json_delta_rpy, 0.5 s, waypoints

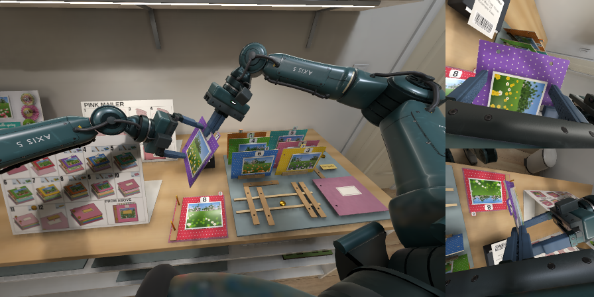R 467 -117 291, 0 57 -82, 1 82 57, 1. L 510 -65 245, 17 -81 -56, 0 -57 82, 108. Base. Camera 111 -30 511, 75 -27 -61, -34 -94 0

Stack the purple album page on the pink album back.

{"right": {"position": {"x": -0.1, "y": 0.3, "z": 0.3}, "grip": 0.00}, "left": {"position": {"x": 0.1, "y": -3.0, "z": -1.8}, "rotation": {"roll": 0.0, "pitch": 0.0, "yaw": 0.1}, "grip": 0.62}, "base": {"forward": 0.1, "left": 0.2, "turn_left": 0.0}}
